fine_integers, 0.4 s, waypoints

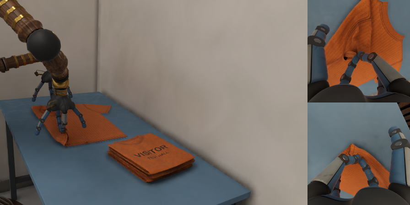R 428 -226 884, 1 0 -100, 0 100 0, 0, tips 0 -6 177, 118 0 177, 0 13 177, -116 0 177. L 511 244 904, 0 -1 -100, -2 100 -1, 0, tips 0 8 180, 116 0 177, 0 -9 178, -116 0 176. Base. Camera 21 -1631 1489, 53 79 -30, 84 -54 7
42770,-22603,88440,59,31347,-49,0,0,-571,17730,11766,2,17670,6,1304,17675,-11564,3,17670,51077,24404,90436,-251,31408,-107,0,0,787,18032,11615,-3,17660,9,-908,17807,-11619,-6,17646,0,0,0

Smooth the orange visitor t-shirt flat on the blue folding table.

40276,-22784,88940,-43,31377,13,0,0,2007,15751,11819,2,17639,6,-2418,14792,-11517,3,17657,49965,24524,93436,-256,31448,44,0,0,-2541,15522,11578,-3,17677,25,3136,14426,-11669,-2,17601,1,-2,1
